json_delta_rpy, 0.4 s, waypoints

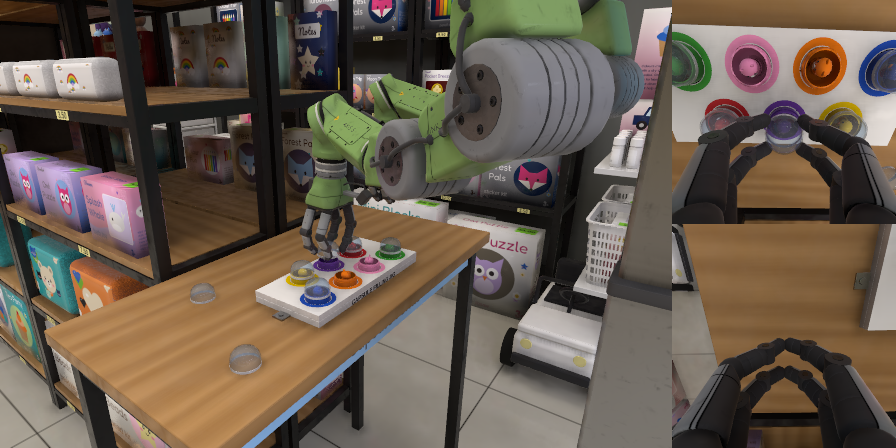R 485 -297 89, 0 0 -100, -1 100 0, 0, tips 18 -5 146, 18 8 147, -18 6 147, -18 -6 146. L 430 3 61, 6 1 -100, -1 100 1, 29, tips 19 22 146, 18 -23 146, -18 -21 146, -18 22 146. Base. Camera -101 649 403, 59 -74 -33, -79 -62 -2

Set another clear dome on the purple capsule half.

{"right": {"position": {"x": -1.0, "y": 0.8, "z": 0.5}, "thumb": {"thumb_x": 0.0, "thumb_y": 3.9, "thumb_z": -1.5}, "index": {"index_x": 0.0, "index_y": -6.3, "index_z": -2.7}, "middle": {"middle_x": 0.0, "middle_y": -5.4, "middle_z": -2.3}, "ring": {"ring_x": 0.0, "ring_y": 5.7, "ring_z": -2.6}}, "left": {"position": {"x": 0.0, "y": 0.0, "z": -4.0}, "rotation": {"roll": -0.4, "pitch": 0.4, "yaw": 0.0}, "grip": 0.11, "thumb": {"thumb_x": -0.1, "thumb_y": -3.4, "thumb_z": -0.5}, "index": {"index_x": 0.0, "index_y": 5.3, "index_z": -1.6}, "middle": {"middle_x": 0.0, "middle_y": 5.6, "middle_z": -1.6}, "ring": {"ring_x": 0.0, "ring_y": -5.4, "ring_z": -1.7}}, "base": {"forward": 0.5, "left": 0.0, "turn_left": 0.0}}
